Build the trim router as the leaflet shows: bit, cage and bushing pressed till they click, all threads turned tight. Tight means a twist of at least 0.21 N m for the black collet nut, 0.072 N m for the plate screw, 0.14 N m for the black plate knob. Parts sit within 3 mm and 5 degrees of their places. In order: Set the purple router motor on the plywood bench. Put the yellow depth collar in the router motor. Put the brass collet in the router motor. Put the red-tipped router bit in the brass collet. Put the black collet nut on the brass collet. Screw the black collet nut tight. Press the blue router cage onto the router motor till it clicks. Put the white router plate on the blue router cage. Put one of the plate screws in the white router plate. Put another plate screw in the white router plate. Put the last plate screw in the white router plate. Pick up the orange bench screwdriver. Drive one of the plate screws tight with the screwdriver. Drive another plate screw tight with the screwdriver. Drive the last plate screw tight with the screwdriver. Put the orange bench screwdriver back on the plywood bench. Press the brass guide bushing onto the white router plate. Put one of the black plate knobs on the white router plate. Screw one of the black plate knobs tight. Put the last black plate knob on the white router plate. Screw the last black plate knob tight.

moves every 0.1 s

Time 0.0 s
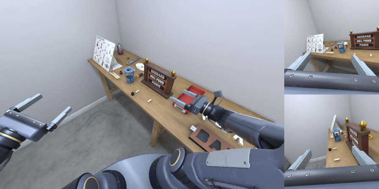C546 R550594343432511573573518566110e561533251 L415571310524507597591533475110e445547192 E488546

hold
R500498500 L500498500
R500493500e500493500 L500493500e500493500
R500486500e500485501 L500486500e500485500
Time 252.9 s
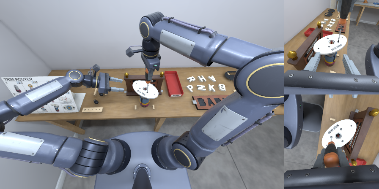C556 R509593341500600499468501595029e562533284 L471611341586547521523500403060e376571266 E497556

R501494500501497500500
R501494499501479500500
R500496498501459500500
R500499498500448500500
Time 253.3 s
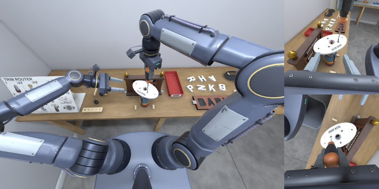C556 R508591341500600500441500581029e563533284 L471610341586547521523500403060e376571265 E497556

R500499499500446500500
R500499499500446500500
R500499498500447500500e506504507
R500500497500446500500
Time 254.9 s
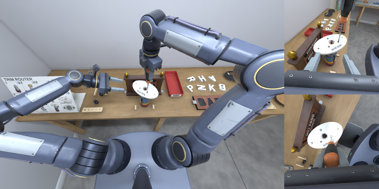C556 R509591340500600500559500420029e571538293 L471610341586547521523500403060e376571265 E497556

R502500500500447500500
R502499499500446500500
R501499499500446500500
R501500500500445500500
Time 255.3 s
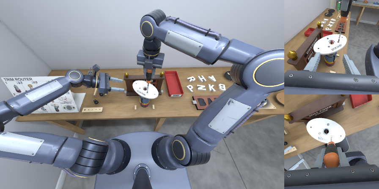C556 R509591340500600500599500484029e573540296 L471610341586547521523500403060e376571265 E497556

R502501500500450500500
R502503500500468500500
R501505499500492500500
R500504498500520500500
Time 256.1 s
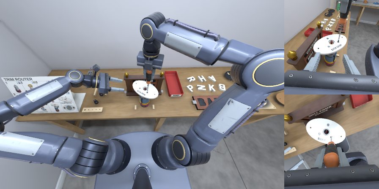C556 R509593341500600500594500465029e573540295 L471611341586547521523500403060e376571266 E497556

R500502498500555501500
R499502498500555501500
R499502499500555500500
R499502499500555501500
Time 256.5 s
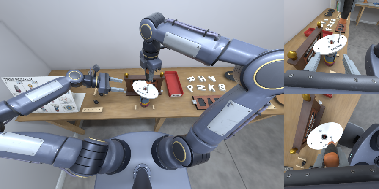C556 R509593340500600500542500409029e570537292 L471611341586547521523500403060e376571266 E497556

R499502499500555501500
R499502500500555501500
R499502500500555501500
R499502500500555501500
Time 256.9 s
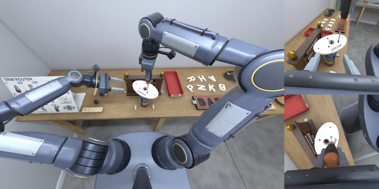C556 R508593341501600500465500406029e568536290 L471611341586547521523500403060e376571266 E497556

R500502500501555501500
R500502500501555501500
R500502501501555501500
R500502501501555501500
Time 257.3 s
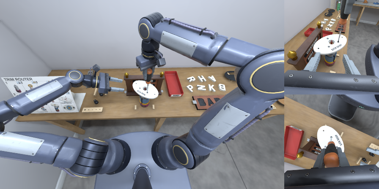C556 R508593341501600500409501458029e566534288 L471611341586547521523500403060e376571266 E497556

R501502501501556501500
R501502501501555501500
R501502501501554501500
R501502500501556501500
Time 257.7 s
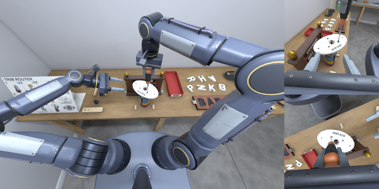C556 R508593341501600499406501535029e563533286 L471611341586547521523500403060e376571266 E497556

R502502500501555501500
R502502500501556501500e500499496
R502502500501551500500
R501502500501533500500
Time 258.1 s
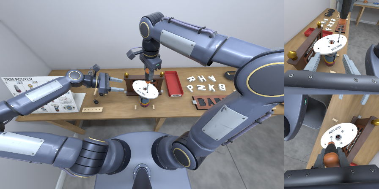C556 R509593342500600499457501590029e563533285 L471610341586547521523500403060e376571266 E497556

R501502499501514500500
hold
hold
R501498499
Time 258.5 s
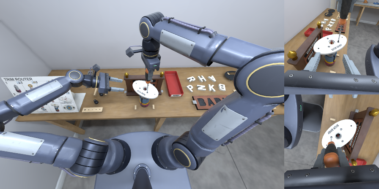C556 R509593342500600499468501595029e562533285 L471610341586547521523500403060e376571266 E497556

R501494499501497500500
R501493499501479500500
R500496499501458500500
R500499499500448500500
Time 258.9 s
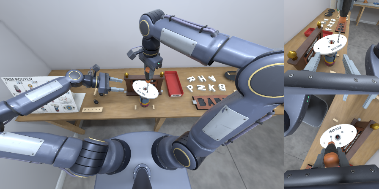C556 R508591342500600500433500574029e563533285 L471610341586547521523500403060e376571266 E497556

R500500499500446500500
R500499498500446500500
R500499498500445500500
R500500498500447500500
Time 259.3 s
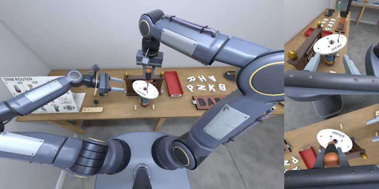C556 R508591341500600500400500506029e565534286 L471610341586547521523500403060e376571265 E497556

R500500498500446500500
R501500497500446499500
R501499497501445499500
R501499497500445500500
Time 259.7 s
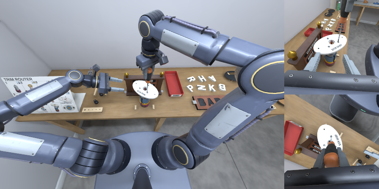C556 R508591341500600501426500433029e566535288 L471610341586547521523500403060e376571265 E497556

R502499498500447500500e507504507
R502500498500447500500
R502500498500446500500
R501499498500445500500
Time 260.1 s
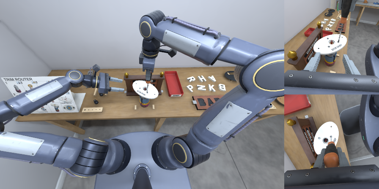C556 R508592340500600500495500400029e569536290 L471611341586547521523500403060e376571265 E497556

R502499499501446500500
R502499499501447500500
R502499499500447499500
R502499499500447499500
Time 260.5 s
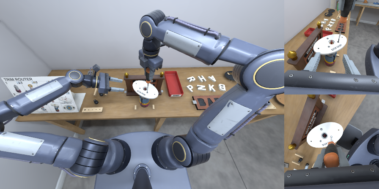C556 R509591340500600500566500425029e571538292 L471611341586547521523500403060e376571265 E497556

R502500499500446500500
R502499499500446500500e508507509
R502499500500447500500
R502500500500447500500
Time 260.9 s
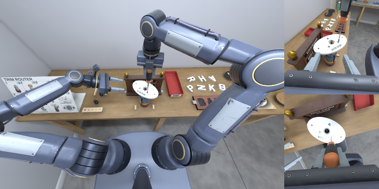C556 R509591341500600500600500494029e573540296 L471611341586547521523500403060e376571265 E497556

R501501500500449500500
R501504499500468500500
R501505499500490500500
R501504498500520500500
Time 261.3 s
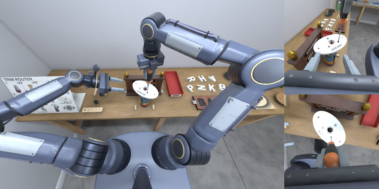C556 R509593341500600500596500528029e575542299 L471611341586547521523500403060e376571265 E497556

R501502498500542500500
R500502497500553500500
R500502498500555500500
R500502498500555500500
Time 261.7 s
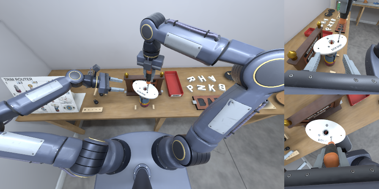C556 R509593340500600500590500456029e573539295 L471611341586547521523500403060e376571266 E497556

R500502498500554501500
R499502498500555501500
R499502499500555501500
R499502499499555501500
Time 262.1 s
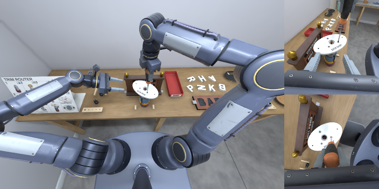C556 R509593340500600500532500405029e570537291 L471611341586547521523500403060e376571266 E497556

R499502500500556501500
R499502499500555501500
R499502500500556501500e497499497
R499502500500555501500
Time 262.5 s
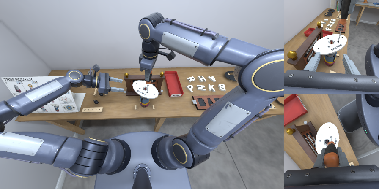C556 R508593341501600500456500410029e568536290 L471610341586547521523500403060e376571266 E497556

R499502500500555501500
R500502500501555501500
R500502500501555501500
R501502501501556502500
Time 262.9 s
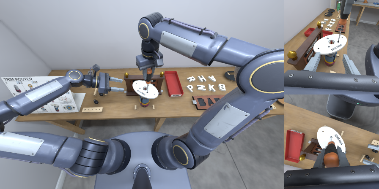C556 R508593341501600500406501467029e566535288 L471610341586547521523500403060e376571266 E497556

R501502501501556501500
R501502501501556501500
R501502501501556501500
R501502501501556501500
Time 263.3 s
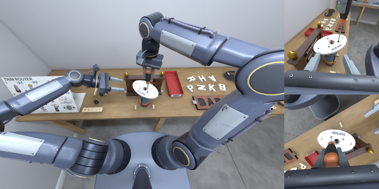C556 R508593341501600499410501545029e564534286 L471610341586547521523500403060e376571266 E497556

R501502500501554501500
R502502500501555501500
R502502500501552501500
R501502500501534500500
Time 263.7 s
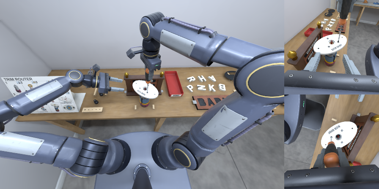C556 R509593342500600499462501593029e562533285 L471610341586547521523500403060e376571266 E497556

R501502499
hold
hold
R501498500
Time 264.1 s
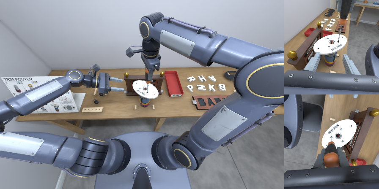C556 R509593341500600499467501594029e562532284 L471610341586547521523500403060e376571266 E497556

R501494500501497500500
R501493499501479500500
R500496498501459500500
R500499498501448500500
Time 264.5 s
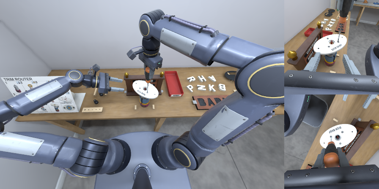C556 R508591341500600500434500575029e563533284 L471610341586547521523500403060e376571265 E497556

R500500499500446500500
R500499498500446500500
R500499498500446500500e506503507
R500499498500446500500
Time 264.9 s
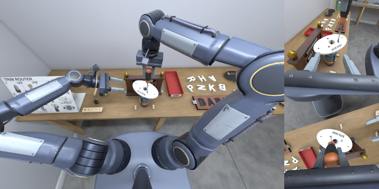C556 R508591341500600500400500506029e565534286 L471610341586547521523500403060e376571265 E497556

R501500498500445499500
R500500498500446499500
R501500497500445500500
R501499497500446500500
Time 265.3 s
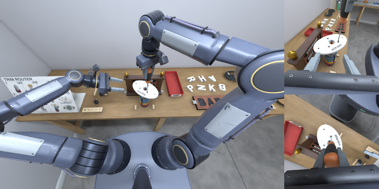C556 R508592341500600500425500434029e567535288 L471610341586547521523500403060e376571265 E497556

R502499498501447500500
R502499498500446500500
R502499498500445499500
R501499498500446499500
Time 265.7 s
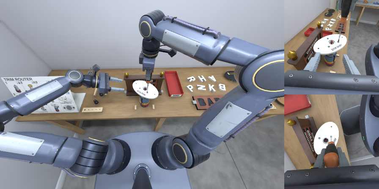C556 R508591340500600500494500400029e568536290 L471610341586547521523500403060e376571265 E497556

R502500498501446500500
R502500499500446500500e508506508
R502499499500446500500
R502499500500446500500
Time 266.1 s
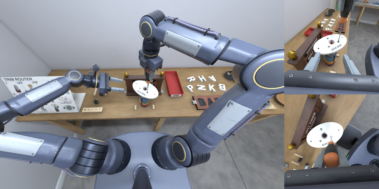C556 R509591340500600500567500425029e571538293 L471610341586547521523500403060e376571265 E497556

R502499499500447500500
R502499499500446500500
R502499499500446500500
R502500500500446500500
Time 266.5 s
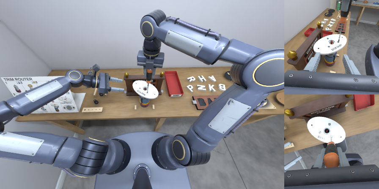C556 R509591340500600499600500494029e573540296 L471610341586547521523500403060e376571265 E497556

R501501500501450500500
R501504500501468500500
R501506499500492500500
R500504498500521500500
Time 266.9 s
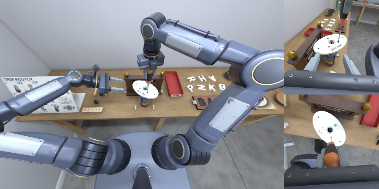C556 R509593341500600500596500527029e575542298 L471610341586547521523500403060e376571265 E497556

R500502498500544500500
R500502498500555500500e496495493
R500502498500558501500
R500502498500558501500
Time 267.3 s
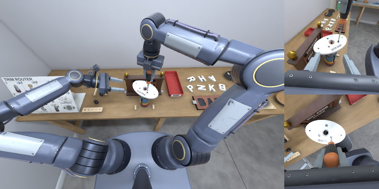C556 R509593340500600500588500452029e573539295 L471611341586547521523500403060e376571266 E497556

R499502498500558501500
R499502498500559501500
R499502499500559501500
R499502499500558501500
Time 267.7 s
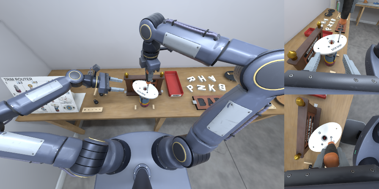C556 R508593340500600500523500403029e570537291 L471610341586547521523500403060e376571266 E497556

R499502500500560501500
R499502500500558501500
R499502500500554502500
R500502500500535502500
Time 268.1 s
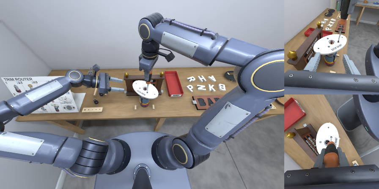C556 R508593341501600500450500413029e567535289 L471610341586547521523500403060e376571266 E497556

R500502499501517501500
R500502499501505501500
hold
R500500500
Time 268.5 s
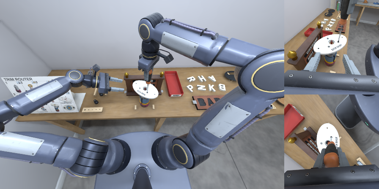C556 R508593341501600500445501417029e567535289 L471610341586547521523500403060e376571266 E497556

R500493499500498501500
R500487500500491501500
R501487503501473501500
R503494508501455500500
